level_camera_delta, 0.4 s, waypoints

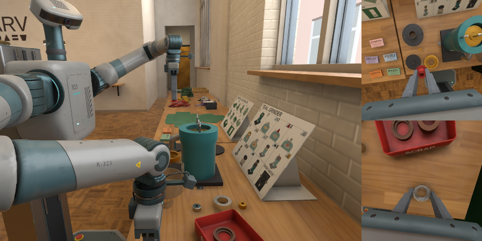R -69 434 407, 0 100 0, 0 0 -100, 57. L -34 148 1079, 0 100 0, 1 0 -100, 24. Base. Camera 449, 0 24 97, 100 2 0

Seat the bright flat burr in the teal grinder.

R500473500500500500491 L500500500500500500491 B500500500
